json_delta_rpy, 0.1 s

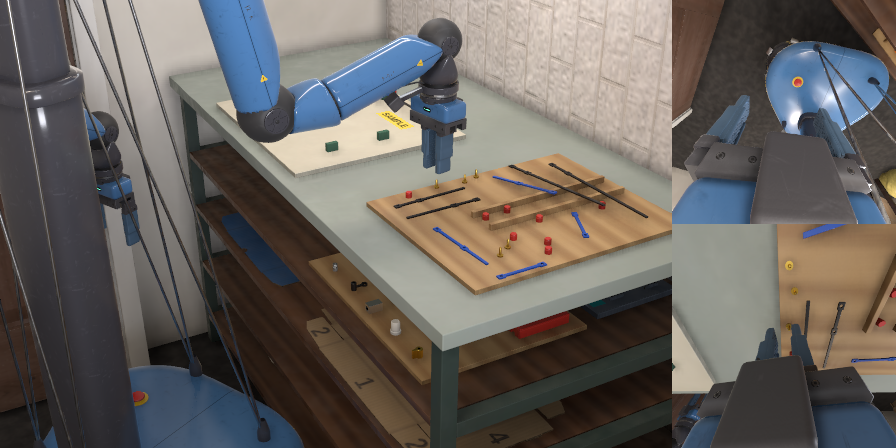R 413 -394 834, 0 1 -100, -27 -96 -1, 22. L 150 216 628, 0 0 -100, 0 -100 0, 94. Base. Camera -876 -1206 1508, 69 56 -46, 62 -79 -4

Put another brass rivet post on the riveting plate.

{"right": {"position": {"x": -0.6, "y": -2.1, "z": -1.0}}}
